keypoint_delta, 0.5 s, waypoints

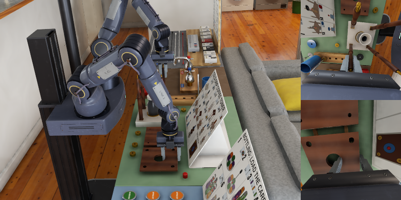R 25 908 1197, 0 100 0, 100 0 -8, 53. L 17 708 1625, 0 100 0, -100 0 10, 12. Base. Camera 933, -3 46 89, 100 7 0

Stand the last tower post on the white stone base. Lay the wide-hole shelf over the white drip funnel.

R500500501510500499490499501 L501507500511500499487500501 B500501500
